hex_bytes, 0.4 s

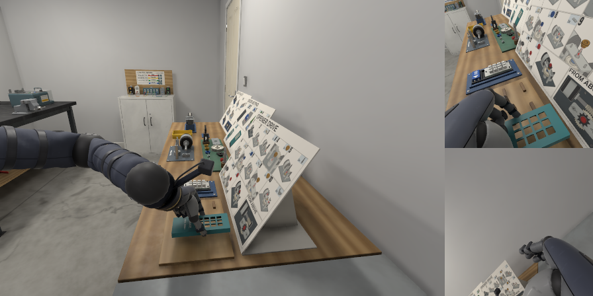R -200 62 -64, 13 -6 99, 99 -4 -13, 96, tips 15 -12 123, 21 106 124, 4 106 125, -13 107 122, -28 104 102. L -43 356 444, 42 91 5, 12 0 -99, 33, tips 15 -13 124, 15 -80 125, 6 -44 64, -10 -41 57, -21 -41 52. Camera 409, 1 34 94, 100 -2 0

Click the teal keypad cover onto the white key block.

8008008008008008000008008008008008008008008008008008008008008008007EA6BE7EC800800800CE58008008008008008008007F37F97F57F47F17FC7F47F8
